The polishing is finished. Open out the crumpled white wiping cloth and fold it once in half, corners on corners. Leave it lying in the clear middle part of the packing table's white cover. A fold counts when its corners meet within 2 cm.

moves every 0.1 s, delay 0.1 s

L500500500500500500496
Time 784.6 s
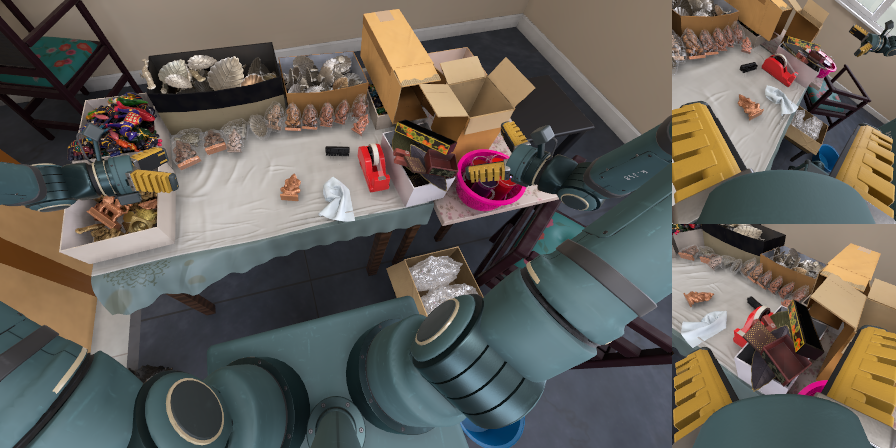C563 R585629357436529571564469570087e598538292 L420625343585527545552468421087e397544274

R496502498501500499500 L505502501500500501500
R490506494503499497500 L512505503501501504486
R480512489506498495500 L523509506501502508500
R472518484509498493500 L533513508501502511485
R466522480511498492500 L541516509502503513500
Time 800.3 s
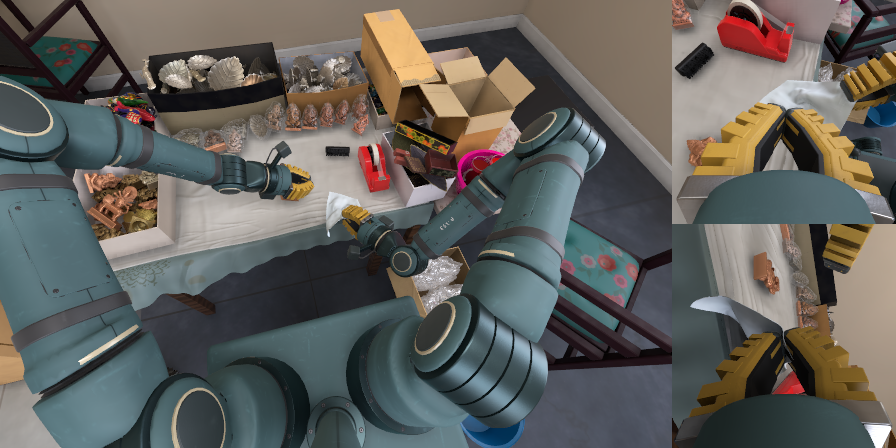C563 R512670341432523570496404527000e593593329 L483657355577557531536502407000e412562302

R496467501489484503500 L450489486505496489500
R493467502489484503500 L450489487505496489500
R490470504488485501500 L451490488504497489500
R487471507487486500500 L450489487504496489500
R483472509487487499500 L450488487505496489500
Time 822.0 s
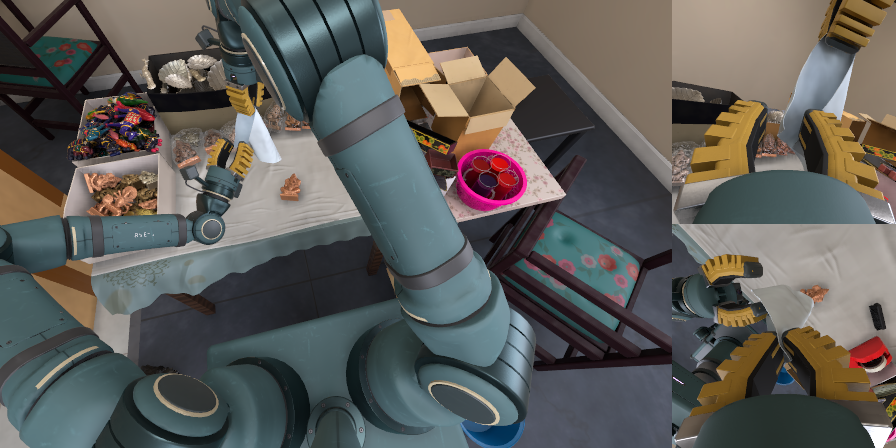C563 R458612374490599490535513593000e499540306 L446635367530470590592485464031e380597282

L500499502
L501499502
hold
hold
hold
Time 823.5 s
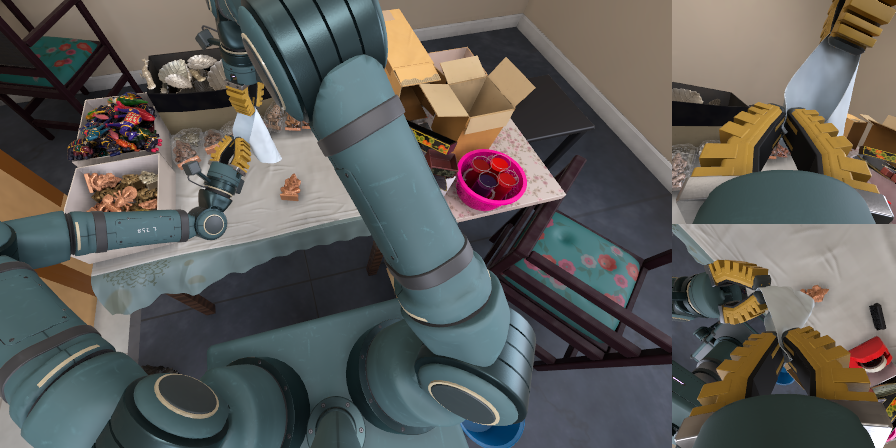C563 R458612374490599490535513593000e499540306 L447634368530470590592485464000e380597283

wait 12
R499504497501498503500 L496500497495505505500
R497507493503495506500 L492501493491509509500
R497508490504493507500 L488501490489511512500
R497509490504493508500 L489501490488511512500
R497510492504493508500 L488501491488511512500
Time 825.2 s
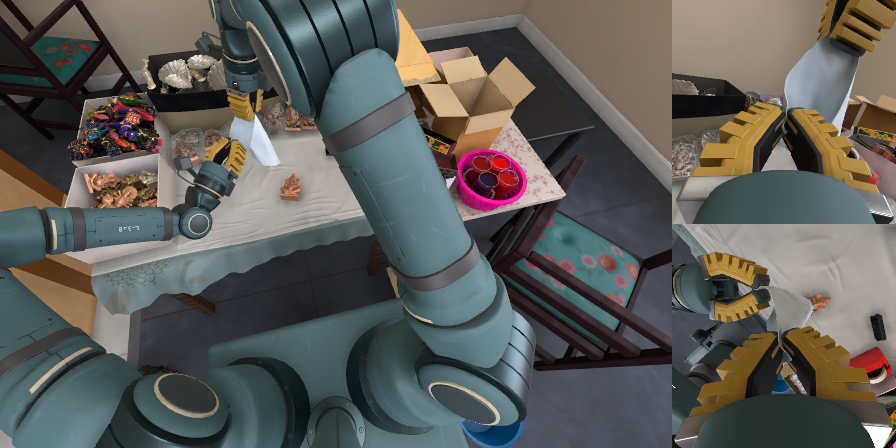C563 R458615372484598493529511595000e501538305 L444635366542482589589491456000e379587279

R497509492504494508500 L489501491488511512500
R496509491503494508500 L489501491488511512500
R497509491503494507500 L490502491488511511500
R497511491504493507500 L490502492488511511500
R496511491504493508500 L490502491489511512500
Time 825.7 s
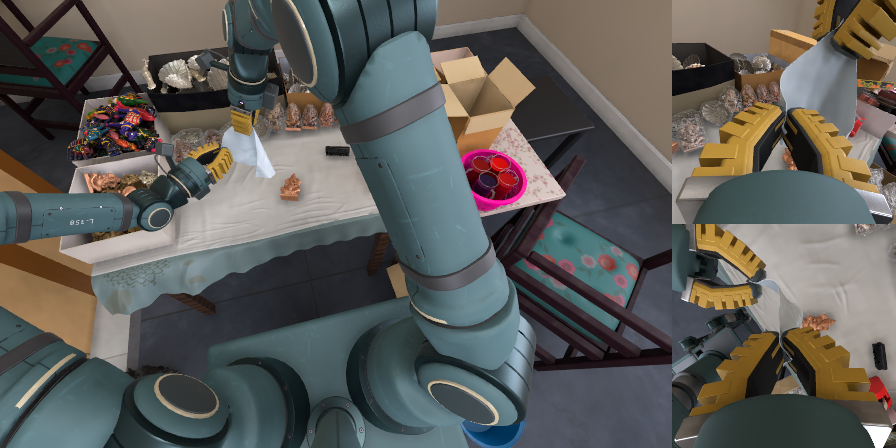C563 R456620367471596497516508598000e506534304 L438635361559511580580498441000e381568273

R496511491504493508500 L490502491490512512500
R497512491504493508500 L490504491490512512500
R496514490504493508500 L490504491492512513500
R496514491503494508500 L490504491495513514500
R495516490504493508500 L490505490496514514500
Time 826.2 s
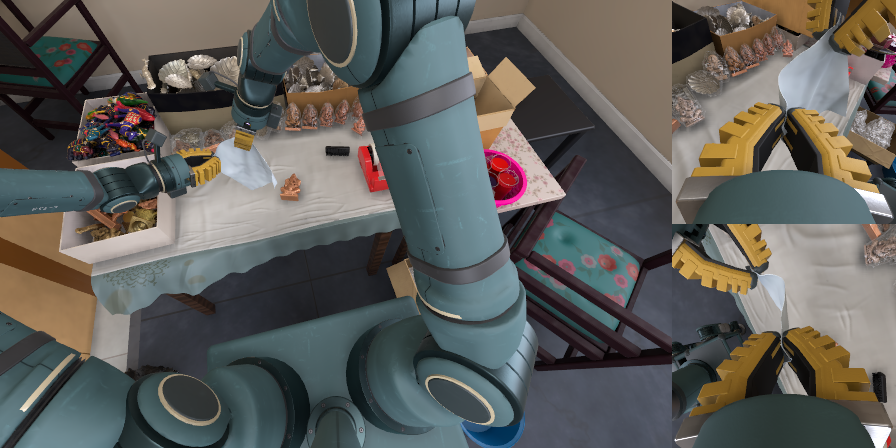C563 R454626363458591499503502600000e513532306 L433637356568538563567503426000e388555272

R494516490504493508500 L491506491496514514500
R494517489504492509500 L491506491496514514500
R495517490504492509500 L491507491496514514500
R495518492504493508500 L492508492496513514500
R495518492504493508500 L492509494497513514500
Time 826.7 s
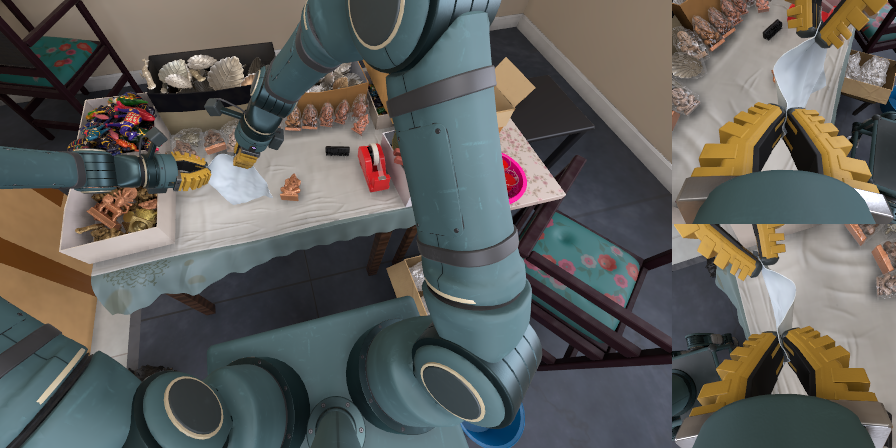C563 R451635357445584499490494599000e521536314 L428640352569559542544511411000e395548276

R495518493503493508500 L492509496497514514500
R496519496503494508500 L493512497497513513500
R496523500504496505500 L493516500498508510500
R495527503504498501500 L493522503500503507500
R495531508504500498500 L494527507502500505500
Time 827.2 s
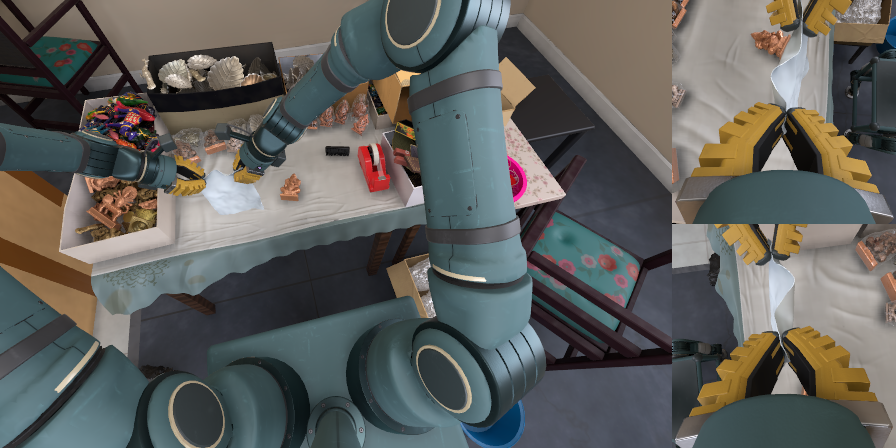C563 R448645355436576498481486597000e529546325 L423646350561575525521515403000e401546281

R496533512503500498500 L495531512502500504500
R497533515503500498500 L496532515502500503500
R497531516503501498500 L497531516502499503500
R496529517503501498500 L496529517503499503500
R496526519503501499500 L495526519
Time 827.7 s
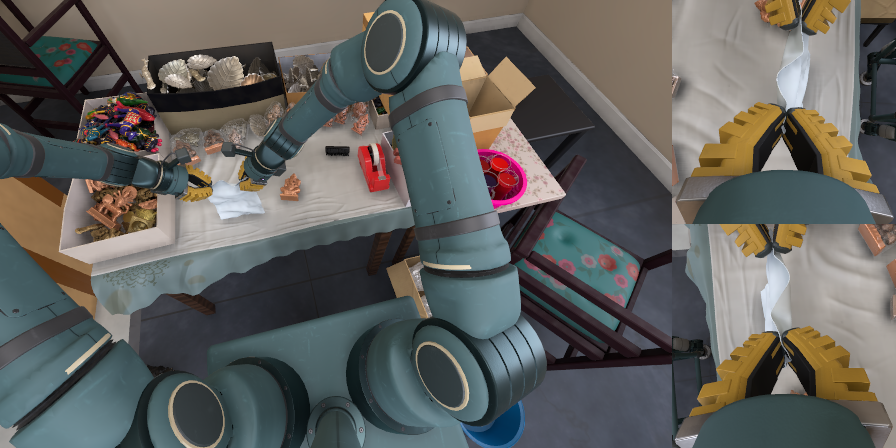C563 R446661361438579503480481596000e525559332 L421661356556579527520519404000e400557289

R496524522503500500500 L495523522502500501500
R496522524 L495521523502500501500
R495520523502500500500 L495520523
R494519523502500500500 L495520523502499501500
R495519523502500501500 L495519524
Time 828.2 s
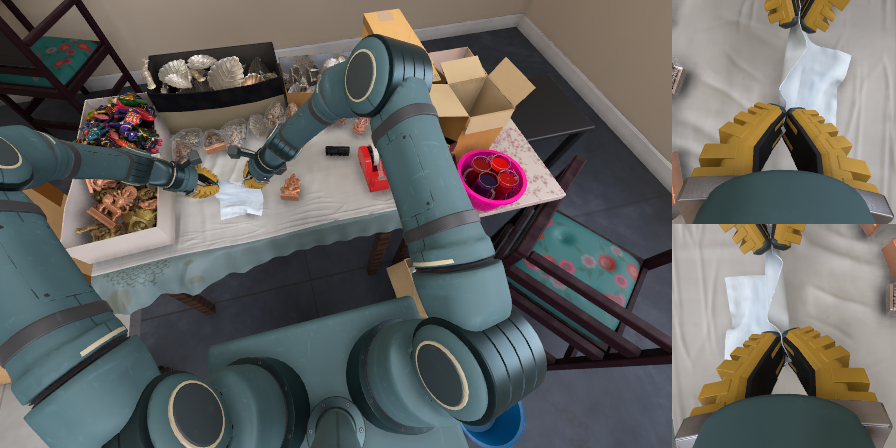C563 R444673372439579506480477595000e520572336 L419673367554579530519523405000e400571298

R495519524502500501500 L495519524502500500500
R496517522502500501500 L495517522502500500500
R495514521502500500500 L495515521503500501500
R496513521503501500500 L496512521503500501500
R495511521503501501500 L496511521503500501500
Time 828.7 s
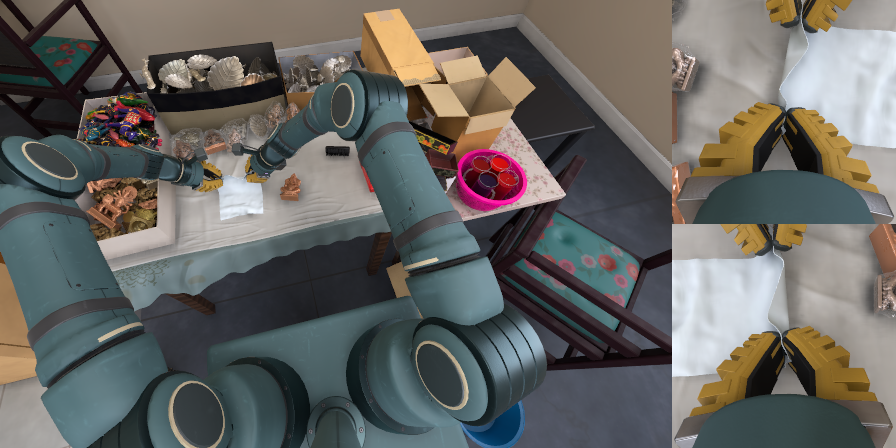C563 R442683384438578508480474594000e515585338 L416683379553578533520526405000e403585304

R496510521503500501500 L496509520503500501500
R496507518503500501500 L496507518503500501500
R497504511 L498504512
L499502504501499500500
L500500500
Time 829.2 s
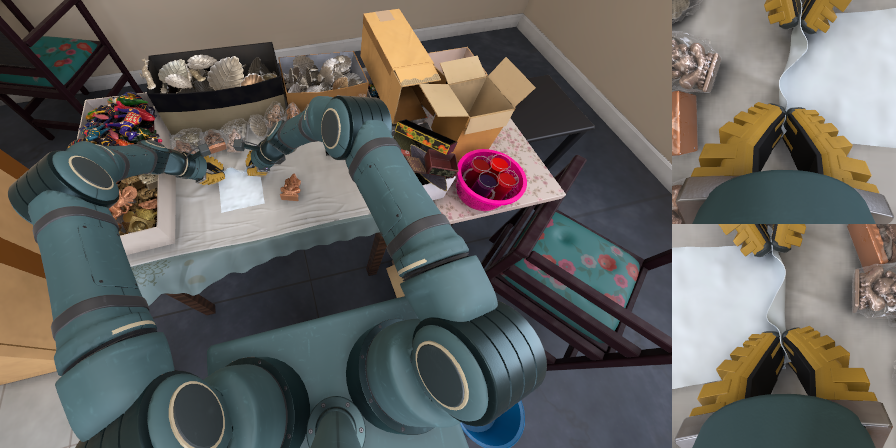C563 R439687393437577512481469593000e511595338 L414687388552577536519531407000e406595308

hold
hold
hold
L500500500
hold
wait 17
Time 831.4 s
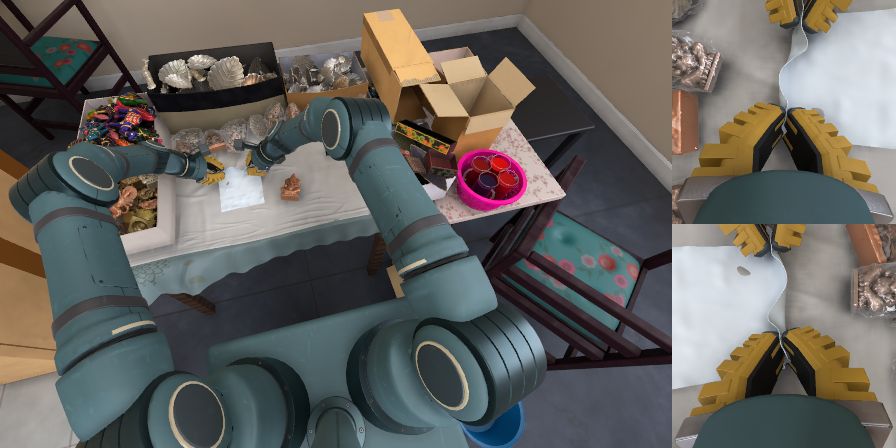C563 R439687393437577512481469593000e511595338 L414687388552577537520531407000e406595308

R502493495 L501493495
R503486490 L503486489
R504481485 L504481485
R505481482 L505481482
R505487481501500499500 L505487480501500501500
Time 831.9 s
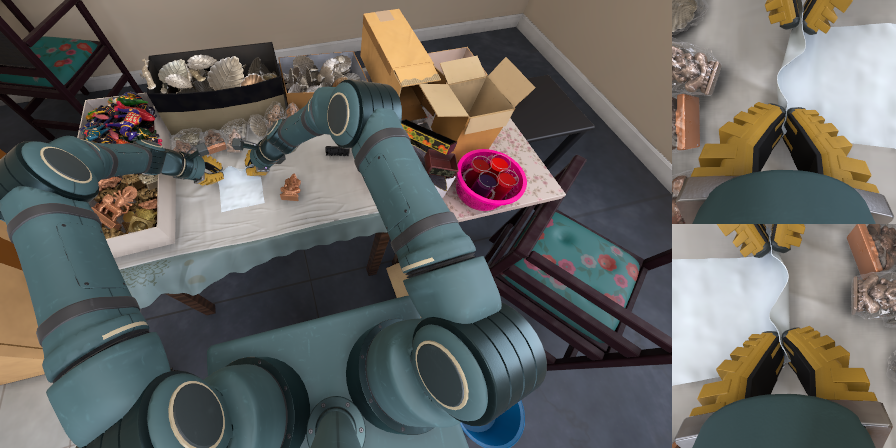C563 R441682389437577513481469593000e514588338 L416681384552577537520531407000e403588305

R506492479502500498500 L506492478
R506500477502500498500 L506500477501500502500
R506504479502501499500 L505504479501500502500
R505508483502501499500 L505507482501500502500
R504508486 L503508486
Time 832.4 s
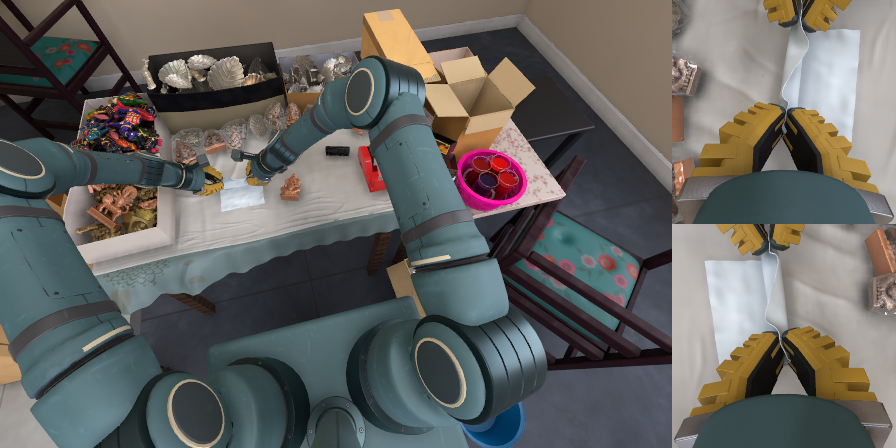C563 R444680378439578516481466592000e521580339 L419680373550578539519534408000e398578299

R503509488 L503509488
R502509490 L503509491
R502509492 L503509492
R502509492 L502510492
R502509493 L502510492
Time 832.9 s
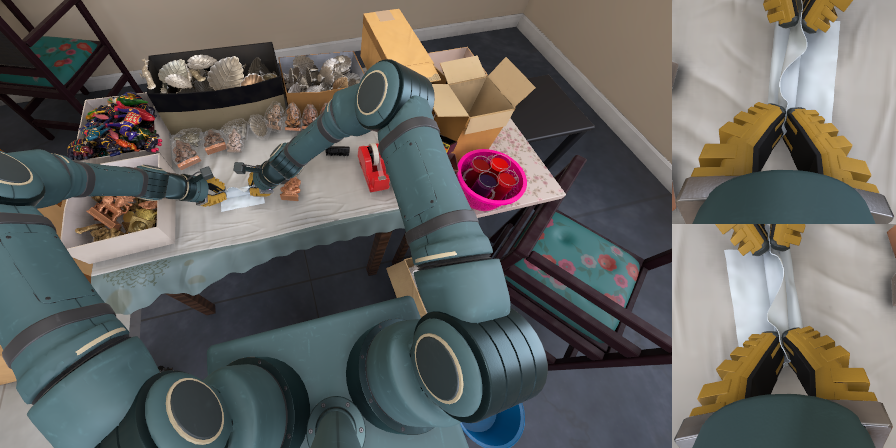C563 R445684372439578516481466592000e526583341 L420684367549578539519534408000e395579297

R502509493 L502509492
R501506495 L501506495
R501503498
L500500500
hold
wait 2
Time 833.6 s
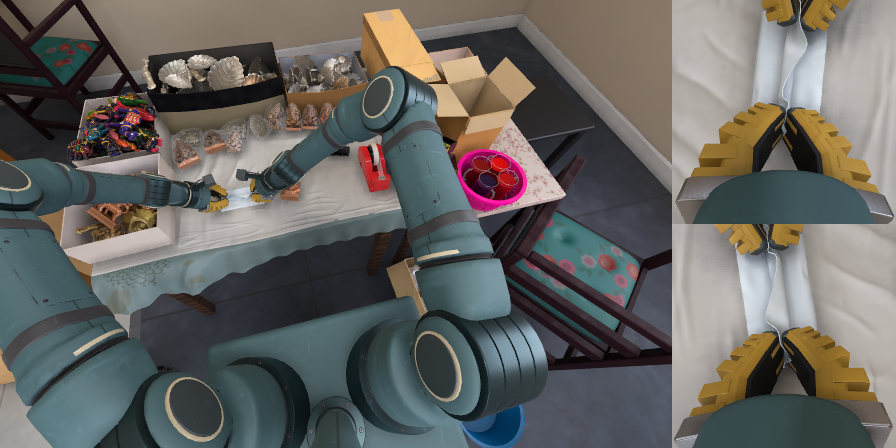C563 R446687370439578516481466592000e528587342 L421687364549578539519534408000e393581295

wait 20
R500500498 L500500498
R501500496500500500529 L501500496501499500529
R501498496 L501498496
R501496498 L500496499500500500500
R500496500 L500496500
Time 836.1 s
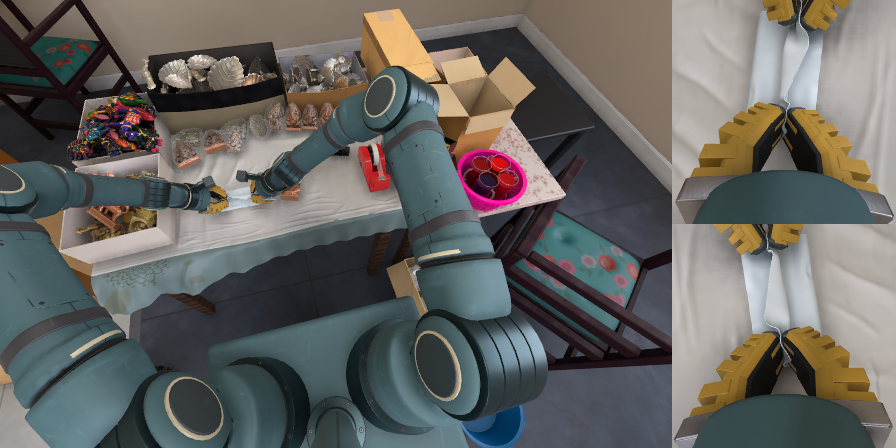C563 R446687369439578516481466592000e529586342 L421687363549578540520535408000e392581294

R501497500 L500497500
R501497500 L499497499
L499497499
R502497499 L498497499
R503496499 L497496498
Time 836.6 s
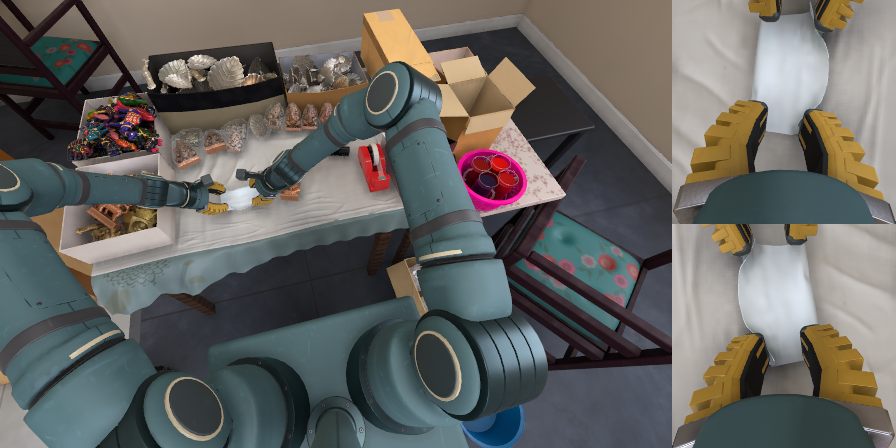C563 R446685369439578516481466592030e529585341 L420685363549578539519534408030e393579294

R505494499 L496494497
R505494499 L497494497
R504496499 L498496498
hold
hold
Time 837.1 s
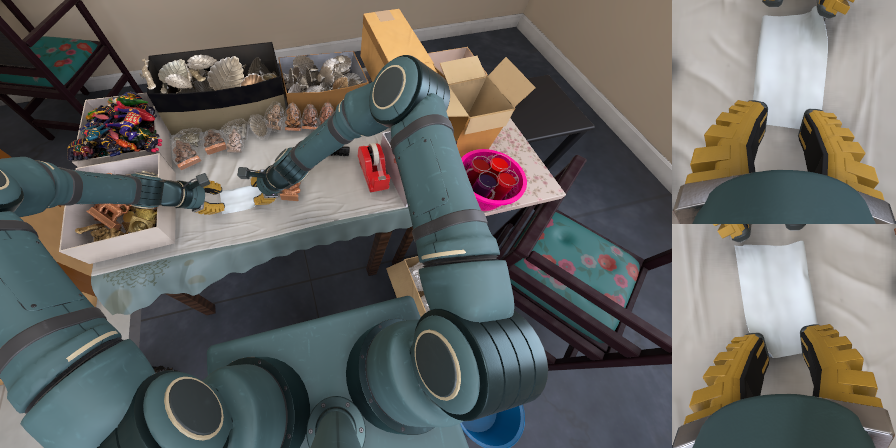C563 R448683368439578516481466592030e531582341 L419683362549578539519534408030e392577293

hold
R502493500500500498500 L498493498499499502500
R504486499500501496500 L496486497498499504500
R505481498500502495500 L496481497498499504500
R505480498500502495518 L496481497498499504518
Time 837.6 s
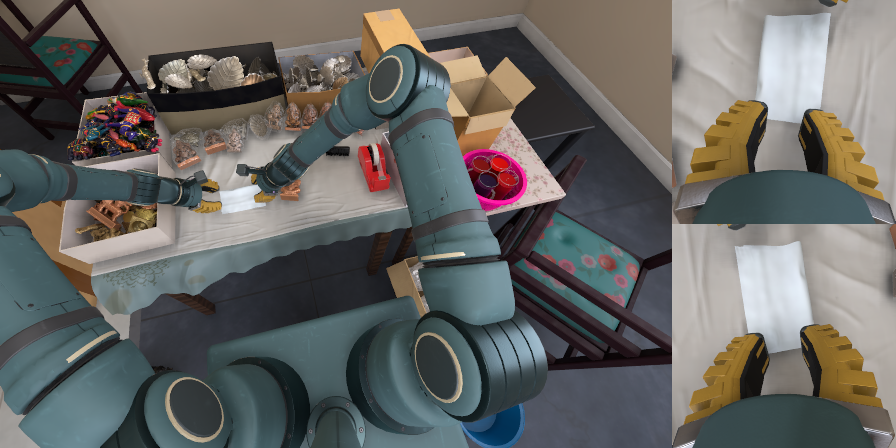C563 R449679368442580517481467592030e529578340 L418679361546580538519533408030e393573292

R505475499500501496500 L496476497498498504500
R506469499500501496535 L495468496498498504535
R507463498500501496500 L495462495498499503500
R506462498500501496537 L496463496498499503538
R504470499499501497500 L496470497499499503500
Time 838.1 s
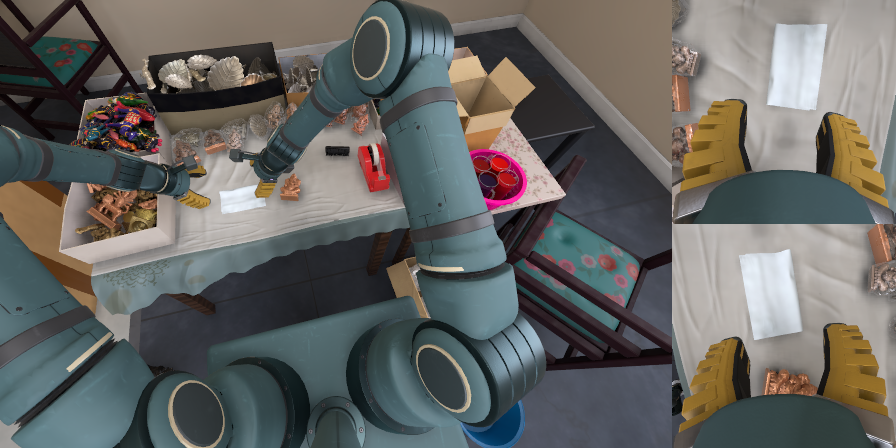C563 R452666367448583518481468593060e522559331 L416665359540584537519532407058e399558290

R503479499499501497500 L497478498499499502500
R502490499 L498489499
R500496500
hold
hold
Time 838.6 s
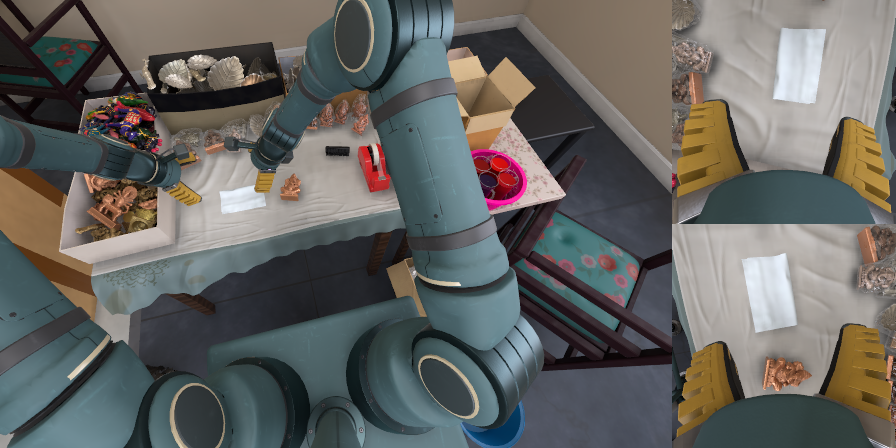C563 R454656367451586518481469593075e517548323 L414656358537585536520531407074e404549287

hold
hold
hold
hold
hold
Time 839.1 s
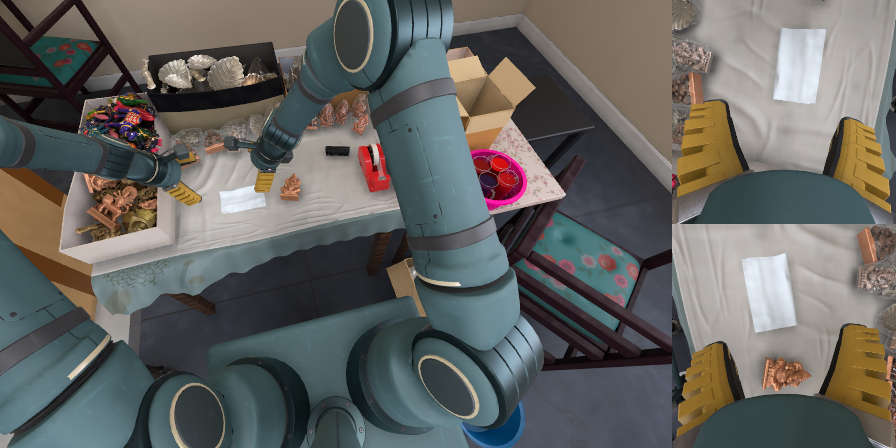C563 R454656367452586518481469593075e517548323 L414656358537585536520531407074e404549287

hold
hold
hold
hold
hold
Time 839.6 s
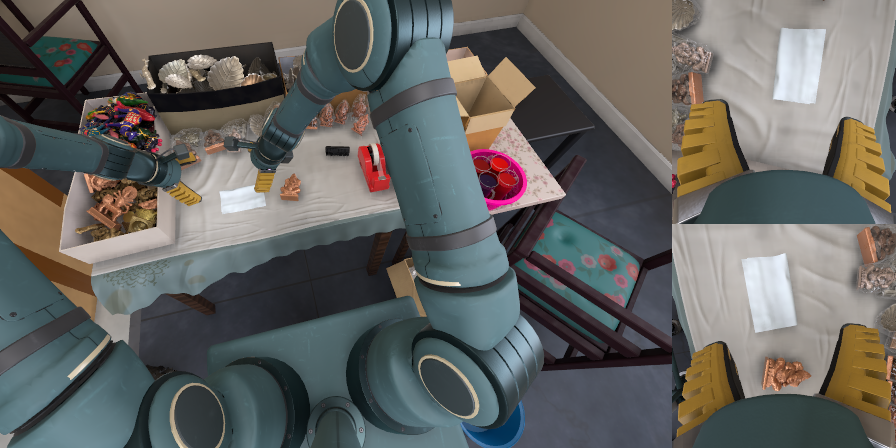C563 R454656367452586518481469593075e517548323 L414656358537585536520531407074e404549287

done
